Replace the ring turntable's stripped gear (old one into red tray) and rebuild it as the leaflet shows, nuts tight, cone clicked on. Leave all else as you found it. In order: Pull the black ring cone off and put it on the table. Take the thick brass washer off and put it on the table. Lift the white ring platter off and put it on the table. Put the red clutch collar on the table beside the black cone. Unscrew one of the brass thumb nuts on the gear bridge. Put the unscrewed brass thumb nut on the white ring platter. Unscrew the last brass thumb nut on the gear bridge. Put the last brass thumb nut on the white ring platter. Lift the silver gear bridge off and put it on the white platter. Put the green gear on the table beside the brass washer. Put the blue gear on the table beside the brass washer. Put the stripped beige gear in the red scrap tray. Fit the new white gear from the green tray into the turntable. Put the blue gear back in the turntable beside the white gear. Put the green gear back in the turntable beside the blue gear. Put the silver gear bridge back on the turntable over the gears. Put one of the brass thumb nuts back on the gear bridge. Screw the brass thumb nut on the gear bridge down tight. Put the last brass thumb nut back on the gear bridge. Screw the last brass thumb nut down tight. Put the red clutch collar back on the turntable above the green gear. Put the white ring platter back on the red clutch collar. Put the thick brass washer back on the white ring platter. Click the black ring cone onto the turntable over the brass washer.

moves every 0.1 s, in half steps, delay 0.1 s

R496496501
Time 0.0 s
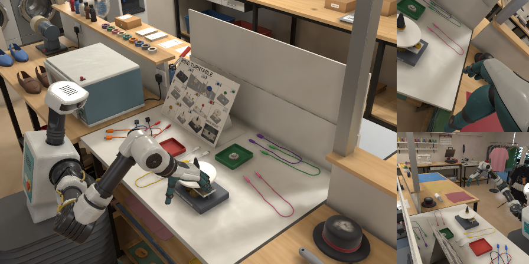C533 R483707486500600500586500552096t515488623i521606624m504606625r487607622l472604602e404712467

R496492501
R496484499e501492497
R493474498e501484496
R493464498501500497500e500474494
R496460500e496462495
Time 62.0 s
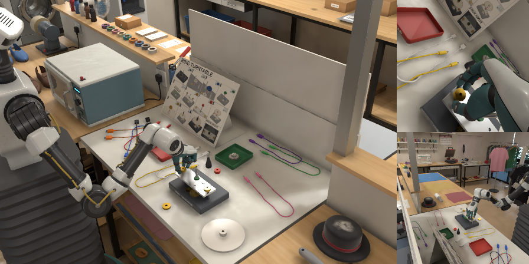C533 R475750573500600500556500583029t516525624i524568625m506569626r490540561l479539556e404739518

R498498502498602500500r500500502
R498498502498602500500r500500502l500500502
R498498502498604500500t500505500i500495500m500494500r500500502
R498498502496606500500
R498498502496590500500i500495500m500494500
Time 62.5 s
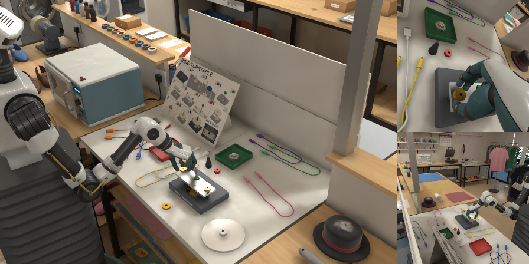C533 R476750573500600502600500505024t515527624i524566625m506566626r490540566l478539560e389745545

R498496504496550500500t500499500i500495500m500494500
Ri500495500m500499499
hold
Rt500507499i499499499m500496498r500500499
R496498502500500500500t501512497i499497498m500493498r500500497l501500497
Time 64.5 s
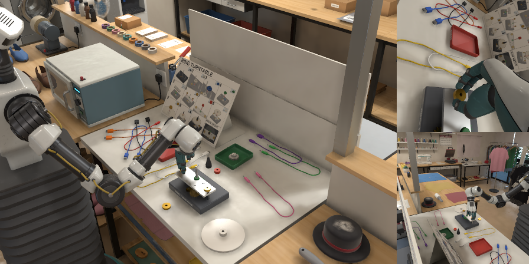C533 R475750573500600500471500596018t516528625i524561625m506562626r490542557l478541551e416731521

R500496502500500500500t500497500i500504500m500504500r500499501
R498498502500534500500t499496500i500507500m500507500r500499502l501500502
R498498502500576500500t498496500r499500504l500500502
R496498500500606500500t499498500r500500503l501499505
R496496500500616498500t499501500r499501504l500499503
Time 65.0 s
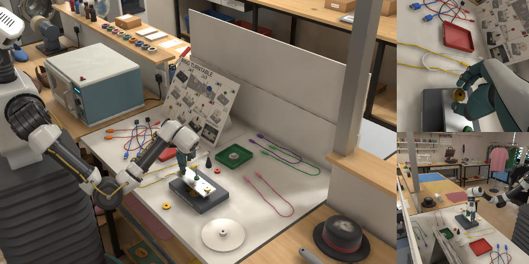C533 R476751573499600500509500600031t515523625i524569626m506569626r490541560l478540554e411734516

R496496504500614498500r500500504
R498496504500608498500r500501503l500500502
R500496504500602500500r500500502
R500498502498600500500r500500502
R498498500496600500500l501500502
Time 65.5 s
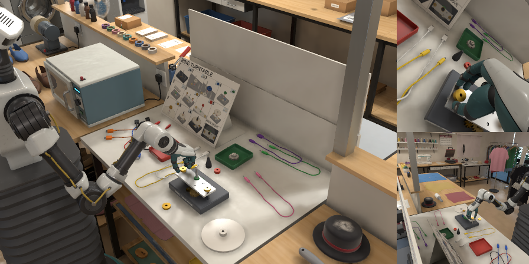C533 R476750573500600501587500549030t515524625i524569626m506569626r490541565l478539558e394745533

R498498500496602500500t500506500i500494500m500494500r500499501
R498498502498608500500l500500501
R498498502498592500500t500506500i500494500m500494500
R498496504496552500500t500501500i500494500m500494500
R498496502t501504499i500498500m500497499
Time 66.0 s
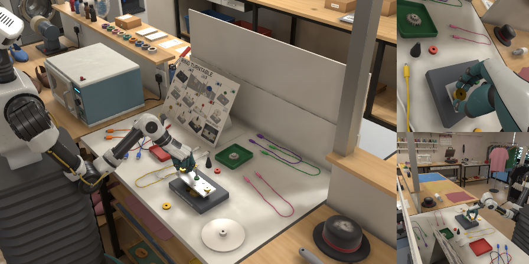C533 R475750573500600501597500476020t514529625i524563626m506564626r490540566l478539559e387744554

R496496500498502500500t502510497i499496498m500496497r500500499l501500499
Rt503516495i499495497m500494496r500500497l501500497
R496496502t503517495i498493498m500493497
R498496502500496500500t502515496i498492498r500500497
R498496502500460500500r500500497l501501497
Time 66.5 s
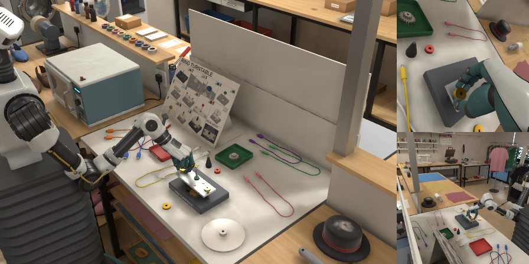C533 R475750573500600500597500474018t515531624i524563626m506564625r490540563l479539557e387743557

R498496502500416500500
R498496502500396500500r500500497
R498496502502396500500r500500497l500500498
R498496502502400500500
R498496504502400500500
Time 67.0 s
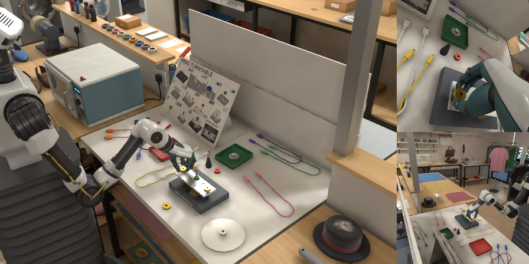C533 R475750573500600500584500554017t516530625i524562626m506563625r490540559l479540553e395745532

R498496504502398500500r500501498l500501499
R498496504502396502500
R498496504502392502500
R498496502502384502500t500515496r499501499l500501499
R498496502502386502500t499512496i499495498m500496498
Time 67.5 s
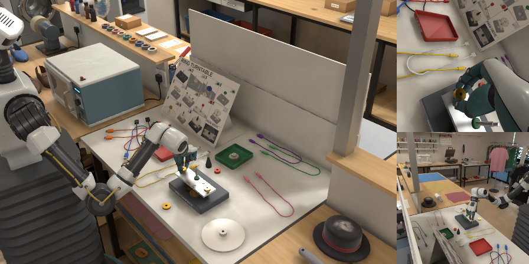C533 R475750573500600499514501599017t516530625i524562626m506562625r490541557l479541552e408736516

R498496504502416500500t500505499i500498499m500498499r500501500
R498494504502452500500t500499500i500501500m500501500r501499500l500499501
R498494502502488500500t500498500i500503500m500504500
R496496502500516500500t499496500i500505500m500506500
R496498502498556500500t499496499i500506500m500506500r499500503l501499503
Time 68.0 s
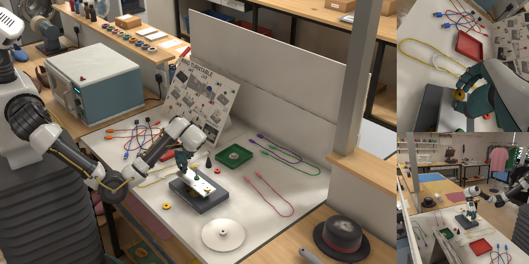C533 R476750573500600500468500595024t516526625i524565625m506566625r491540557l478540552e418729522

R498498502498594500500t499497499i500504500m500503500r500499504l501499504
R496498500500614498500t499499499r499500507l500499503
R496496502500616498500t499501500l500501503
R498496504500610498500r500500502l500500503
R498498504500606498500r500500502
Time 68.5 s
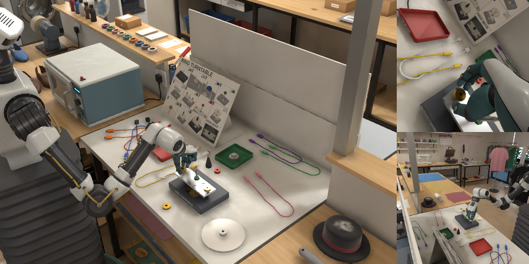C533 R475750573499600500548500588030t515524624i524569625m506569625r490540564l478540557e406737517

R498498502500602498500r500500502
R498498500498600500500l500500501
R498498500498602500500t500504500i500495500m501496500l500500501
R498498502496608500500
R498498502496606500500t500504500i500495500m500495500
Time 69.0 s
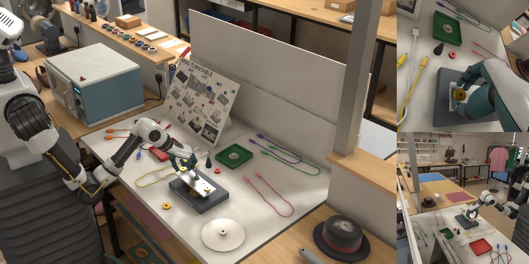C533 R475750573500600502599500516025t515527624i524567625m506567625r490540566l478539559e390745542

R498496502496574500500t500499500i500495500m500495500
R498496502i500495500m500495500
R498498500498506500500i500495500m500500499
R496498500m500501499
Rt501506499i499498499m500496499
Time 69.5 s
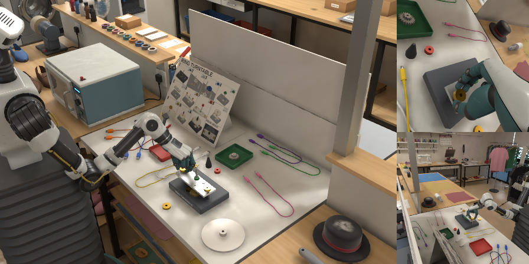C533 R476750573500600500596500474021t515526624i524560626m507564625r490540566l478539559e387743557

R494498502500480500500t501509498i499497498m500494499r500500497l501500497
R496498502500438500500t501510498i499496498
R496496500500404500500t501510498i499494498m499493498r500500497
R496496502500394500500t500511497i499493498m499493497r500500497l501501498
R496496502500394500500t500513497m499493497l501501498
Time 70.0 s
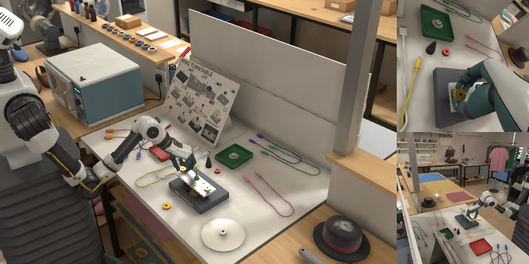C533 R476750573500600500598500520017t516529624i524561625m506562625r490540563l479539556e389745547

R496496502502398500500t499513496i499493498m500493497r500500497l500501498
R496496502502398500500r500500497l500500498
R496496502502396502500l500500498
R498496502502392502500
R498496500502386502500r500501498l500501498
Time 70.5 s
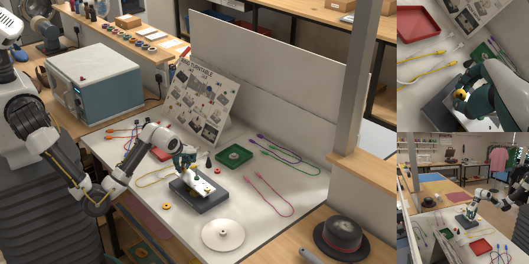C533 R475750573500600499544501590017t516529624i524560625m506562625r490540559l479540553e403740520

R498496500502380500500
R500496500502394500500t499507498i499497499m500496499l500500499
R500496502502432500500t500501500i500499500m500499500r500499501l500499501
R500496502502470500500t500498500i500502500m500502500
R498496502502500500500t499496500i500504500m500504500
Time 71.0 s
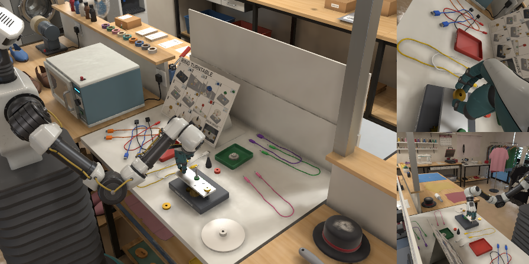C533 R475750573500600500465500594019t517528624i524561625m506562625r490540558l478540552e418729523

R498496500500534500500t499496500i500504500m500505500
R498496500500576500500t499497500i500503500
R496498500500606500500t499500500i500504500m500503500r500500502l501500502
R494496502500614498500i500504500r500500503l500500503
R496496504500612498500r500499503l500499503
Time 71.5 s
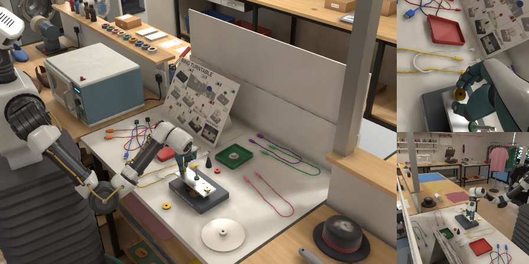C533 R476750572499600500520500598028t516524624i524566625m506568625r490539559l479540554e411734516

R498496506500608498500r500501505l500500502
R500496504500604498500l500500502
R500498502498602500500
R498498500498600500500r500500502l500500502
R498498500498604500500t500505500i500495500m500495500l501499503
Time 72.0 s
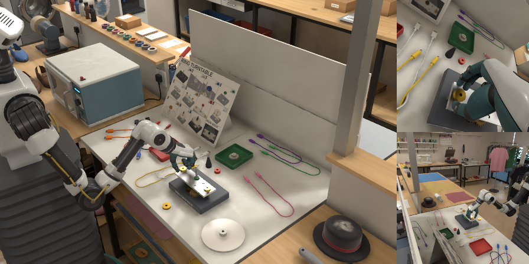C533 R476750573500600501591500542029t515525624i524569625m506568625r490540565l478540557e394745533

R498498502496608500500
R498496504496590500500i500495500m500495500
R498496504496552500500t500499500i500495500m500495500
Ri500495500m500499500
Rt500501500i499499500
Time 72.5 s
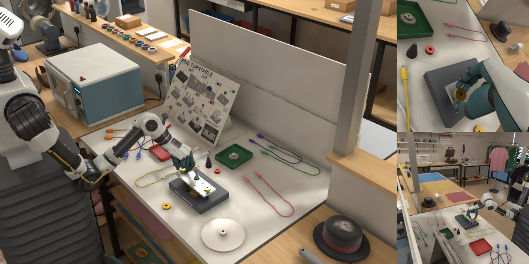C533 R476750573500600500596500473021t515527624i524562626m506564626r491540566l479539560e387743557

Rt501508498i499499499m500497498l500500499
Rt501513497i499497498m500494497r500500497l500500497
Rt501510498m500495499l501500497
R496496502500480500500t500510498i499495499m499495499r500500497
R498496502500438500500m499495498r500500497l501501497
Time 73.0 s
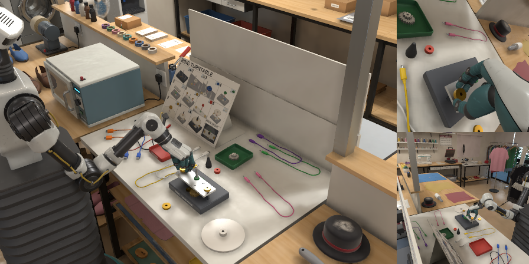C533 R475750573500600500597500475019t515529624i524562625m507564626r491540563l479539557e387743557

R498496500500404500500t500509498
R498496500502394500500t500510497r500500497
R498496502502396500500t500512497i499494498m500495498r499500497l500500498
R498496502502398500500t500513496i499493498m500494498l500500498
R498496502502400500500t500514496r500501497l500500498
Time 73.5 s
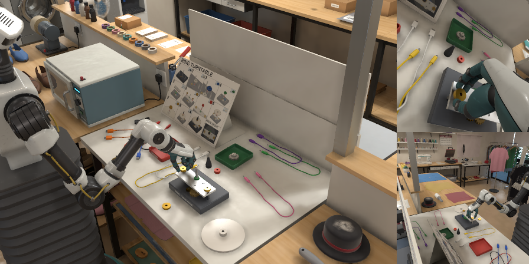C533 R475750573500600499584500554019t515529624i523562625m506562625r490540559l479540554e393745535

R498496502502396500500r500501498l500501498
R498496502502392502500
R498496502502388502500r499501499
R500496502502382502500
R500496502502398500500t500508498i500496499m500497499r500501500
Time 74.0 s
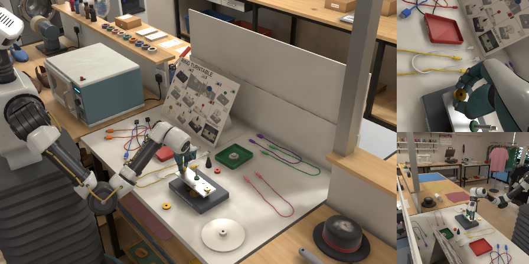C533 R475750573500600499493501600018t516529624i524562625m506562625r490541557l479541551e414732518

R500496504502432500500t500501500i500499500m500499500r501500500
R498496502t499498500i500502500m500503500
R498496502500502500500t499496500i499504500m500505500r500499500
R498496500500534500500i500505500m500506500
R498498500500576500500
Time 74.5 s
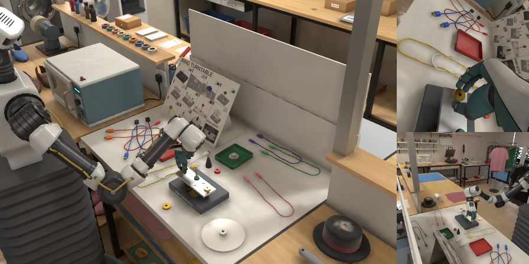C533 R476750573500600500468500595025t516525625i523565626m506565625r491541557l479541551e418729523

R496498500500606500500i500503500r500499502l500499502
R494496502500616500500t500501500m500501500r500501505l500499503
R496496504500614498500r500501505
R498496504500608498500r500499504l500499505
R500496504500604498500r500499503
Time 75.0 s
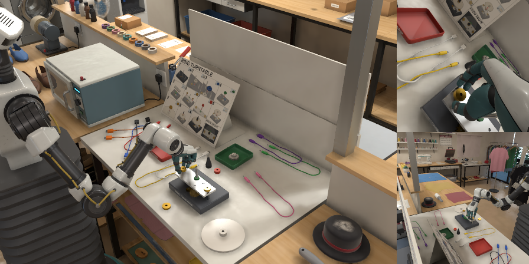C533 R475750573500600500557500583029t516525624i523569626m506568625r491541561l478540554e404739518

R500498502498600500500m501500500r500499503l500500504
R498500502498602500500
R498498500498604500500t499505500i500494500m500495500r499501502l501500502
R498498500496610500500m500495500
R498496502496592500500t500505500i500494500m500495500
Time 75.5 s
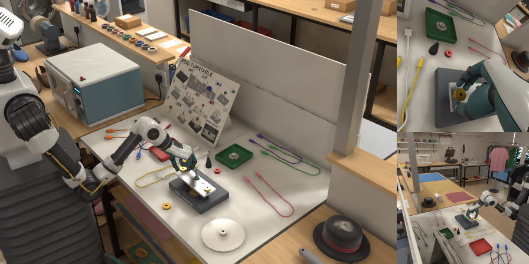C533 R476750573500600502600500506024t515527625i523566626m506566625r490540565l479539559e389745545

R498496504496550500500t500499500i500494500m500495500
R498496502498516500500t500501500i500498500m500499500
Rt501506498i500497498m500497498l500500499
Rt502513496i499496498m500495497r500500497l500500497
Rt502514496i499495498m500494497
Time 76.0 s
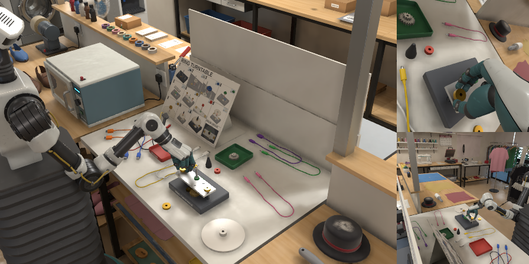C533 R476750573500600500596500474018t515530624i524562625m507564625r490540565l479539559e387743557

Rt501510498i499496499r500500497
R498496502500480500500r500500497l501501497
R498496502500438500500m499494498
R496496500500404500500r500500497
R498496500500394500500t500510497i499496499r500501497l500500498
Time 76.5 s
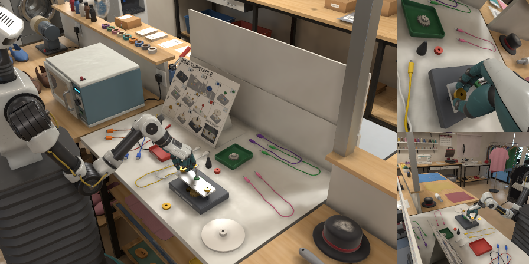C533 R475750573500600500599500511017t516530624i524561625m506564625r490540561l479540555e389745547

R498496502500398500500t499511496i499495498l500500498
R498496502502398500500t499513496i499494498m500494498r500501497l500500498
R498496502502398500500t499514496l500501498
R498496502502396502500t499514496r500501498
R498496502502392502500
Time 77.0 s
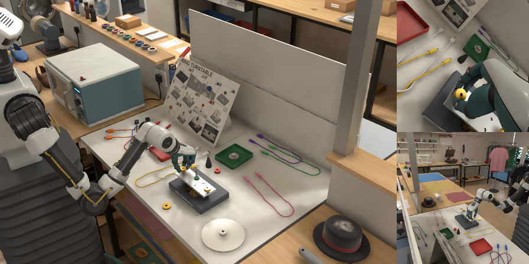C533 R475750573500600499551501586017t516530624i523561625m506563625r490541557l478541552e403740519

R500496502502388502500t498514496r500501499l500501499
R500496502502384502500
R500494502504398500500t499508498i500497499m500497499
R500494504504434500500t500501500i500499500m500499500l500499501
R500496504502470500500t500498500i500502500m500502500
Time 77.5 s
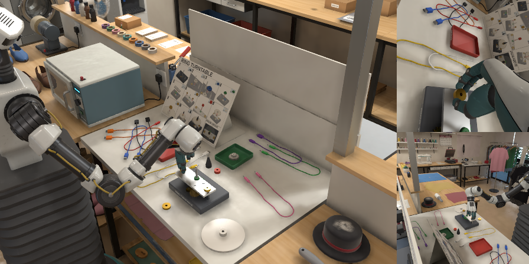C533 R475750573500600500470500595018t517529624i524561625m506563625r490542556l478542551e417730521

R498496502500500500500t499497500i500504500m500504500
R498496502500536500500t498497500i500504500m500505500
R498498502498578500500
R496498500498606500500
R496496502500614500500i500502500r500498502l501500502
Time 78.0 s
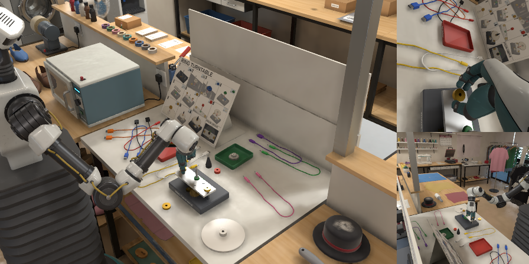C533 R476750573500600499500501600026t516525625i524565625m506568625r490542556l478541552e415732519

R496496504502612498500i500503500r500498506l501499504
R498496504500606498500t499500500m500501500r500499506l501499503
R500498502500602498500r500500504l501498503
R500498502498602500500r500500502l501498503
R498498500498600500500r500500502
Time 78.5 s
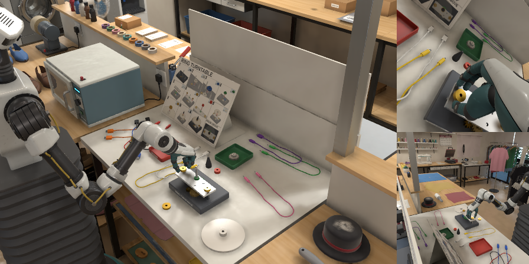C533 R476750573500600501582499557029t515525625i524568625m506569625r490540562l479539556e397743527

R498498500498604500500t500506500i500496500m500495500r500500504l500500503
R498498500496608500500l500501502
R496498504496592500500t500506500i500496500
R498496504496552500500t500500499i500495500m500495500
R498498502m501500500
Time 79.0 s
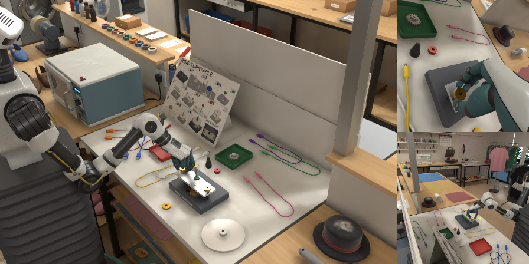C533 R475750573501600501597500476021t514529625i524565625m506565625r490540566l479539559e387744555

Rt501505499i499500500m500499499
Rt501512498i499499499m500498498r500500498l500500499
Rt501514497i499498499m500496498r500500497l500500497
R498496502500500500500i500496499m500495499l501500497
R500498502500480500500r500500497
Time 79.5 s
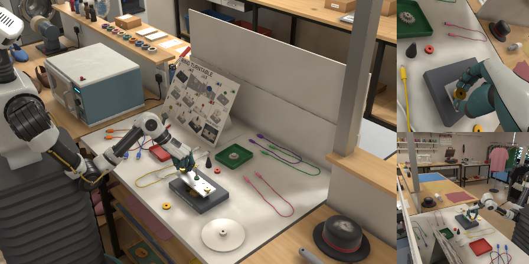C533 R475750573500600500596500474019t514530624i523564625m506565625r490540564l479539558e387743557

R500498502500438500500t501510497r500500497l501501497
R500498500500404500500t501512497i499495499m500495498
R498496502502392500500t501514496i499495498m500494497r500500497l500500498
R498496502502394500500t501516496r500500497l500500498
R498496504500398500500l500500498
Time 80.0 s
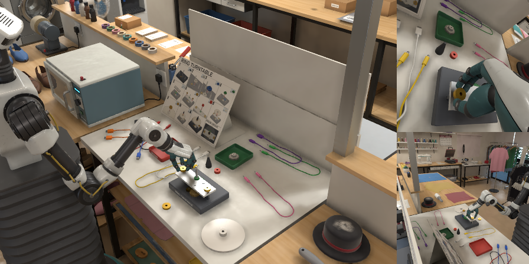C533 R475750573500600500593500538018t515530624i523563625m506563625r491540560l479540554e391745541

R498496504500398500500m500495498r499501498l500501498
R498496504502396502500i499494498r499501498
R498496504502390502500
R498496504504384502500
R498496504504384502500r500501499l500501499
